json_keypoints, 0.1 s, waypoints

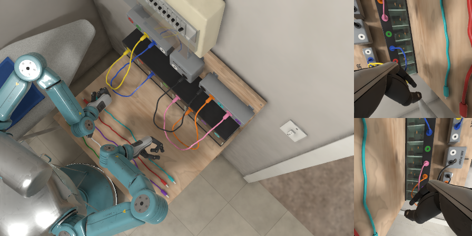R 506 -233 100, 23 -72 -66, 97 22 10, 6, tips 15 32 124, 16 63 125, 6 44 74. L 506 138 88, 22 78 -59, -96 29 1, 7, tips 15 -31 124, 15 -62 125, 7 -44 74. Base. Camera 419 -418 1486, 17 17 -97, 71 -71 0
{"right": {"points": [478.5, -147.2, 178.7, 493.2, -236.3, 98.6, 518.9, -230.5, 101.1], "thumb": [15.3, 31.6, 124.1], "index": [15.8, 62.6, 124.8], "middle": [6.3, 43.5, 74.3]}, "left": {"points": [479.3, 44.5, 159.3, 493.5, 141.4, 88.6, 519.0, 133.8, 88.3], "thumb": [15.3, -31.3, 124.0], "index": [15.3, -62.3, 125.0], "middle": [6.6, -43.6, 73.8]}, "base": [0.0, 0.0, 0.000]}

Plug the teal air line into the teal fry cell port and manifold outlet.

{"right": {"points": [487.8, -184.4, 148.9, 487.1, -277.0, 71.3, 513.8, -274.6, 73.0], "thumb": [15.1, 31.7, 124.1], "index": [15.7, 62.8, 124.8], "middle": [6.3, 43.5, 73.7]}, "left": {"points": [487.0, 34.9, 140.8, 488.4, 131.2, 68.0, 515.1, 127.4, 68.5], "thumb": [15.2, -30.6, 123.8], "index": [14.8, -62.3, 125.0], "middle": [6.6, -43.5, 73.8]}, "base": [0.7, 0.0, -0.001]}
